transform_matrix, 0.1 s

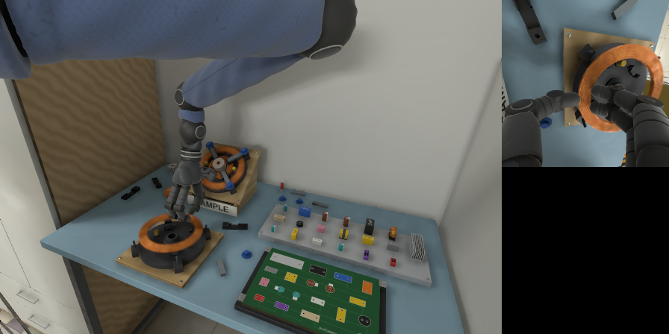R 589 -149 64, -26 -5 -96, -95 -16 26, 16, tips 0 -20 158, 15 18 162, -15 19 162. Base. Camera 87 -697 583, 76 48 -44, 54 -84 1
matrix: 0.170 -0.951 -0.260 0.589 -0.985 -0.162 -0.052 -0.149 0.007 0.265 -0.964 0.064; gripper: 0.016; thumb: 0.000 -0.020 0.158; index: 0.015 0.018 0.162; middle: -0.015 0.019 0.162
base: 0.000 0.000 0.000

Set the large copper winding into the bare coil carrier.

matrix: 0.170 -0.950 -0.262 0.589 -0.985 -0.162 -0.054 -0.148 0.009 0.267 -0.964 0.062; gripper: 0.001; thumb: 0.000 -0.006 0.152; index: 0.015 0.000 0.149; middle: -0.015 0.001 0.149
